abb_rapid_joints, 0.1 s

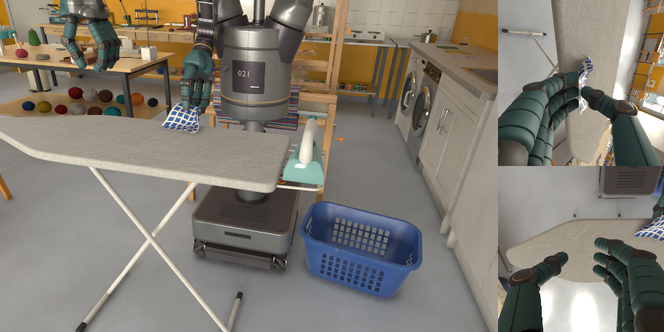R joints 32 23 9 109 -32 44 -92, 561 -483 1101, 0 1 -100, 0 100 1, 60, tips 0 -45 232, 37 42 235, 0 43 235, -37 43 235. L joints -43 70 8 132 -124 67 -8, 487 -157 946, 71 1 -70, 70 -1 71, 1, tips 0 14 230, 37 -15 235, 0 -16 232, -37 -15 235. Torso joints 241. Camera 1642 345 1340, -87 -19 -46, -23 97 3
T_ROB_R: MoveAbsJ [32.1,22.9,8.9,109.2,-31.6,44.3,-91.8], vmax, fine, tool0;
T_ROB_R: g_MoveTo 59.6;
T_ROB_R: Set_thumb [0.0,-45.4,232.2];
T_ROB_R: Set_index [36.8,42.4,234.7];
T_ROB_R: Set_middle [0.0,42.5,234.6];
T_ROB_R: Set_ring [-36.8,43.0,234.6];
T_ROB_L: MoveAbsJ [-43.3,70.4,7.5,132.5,-124.3,66.6,-8.4], vmax, fine, tool0;
T_ROB_L: g_MoveTo 1.1;
T_ROB_L: Set_thumb [0.0,13.6,229.8];
T_ROB_L: Set_index [36.8,-14.8,235.0];
T_ROB_L: Set_middle [0.0,-15.9,232.3];
T_ROB_L: Set_ring [-36.8,-15.2,235.0];
Set_torso [241.3];

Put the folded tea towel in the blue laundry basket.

T_ROB_R: Set_thumb [0.0,-45.8,232.3];
T_ROB_R: Set_index [36.9,42.5,234.6];
T_ROB_R: Set_middle [0.0,42.6,234.6];
T_ROB_R: Set_ring [-36.9,42.6,234.5];
T_ROB_L: MoveAbsJ [-40.3,64.2,8.4,132.1,-121.1,57.6,-16.4], vmax, fine, tool0;
T_ROB_L: g_MoveTo 0.0;
T_ROB_L: Set_thumb [0.0,1.6,224.6];
T_ROB_L: Set_index [36.9,-13.2,234.5];
T_ROB_L: Set_middle [0.0,-1.5,226.2];
T_ROB_L: Set_ring [-36.9,-13.0,234.3];
